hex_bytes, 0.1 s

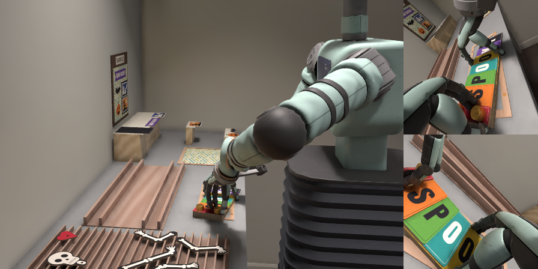R 69 496 1221, -2 100 0, -97 -2 25, 81, tips 13 -7 104, 18 86 105, 4 86 106. L 53 473 1080, 0 100 0, 50 0 -87, 31, tips 13 -17 105, 20 -61 106, 6 -61 105. Base. Camera 505, 1 25 97, 100 -2 0

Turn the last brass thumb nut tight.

8008008008008008002E780080080080080080080080080080680A7F78037F969A9D9800800800800800800800800800800800800
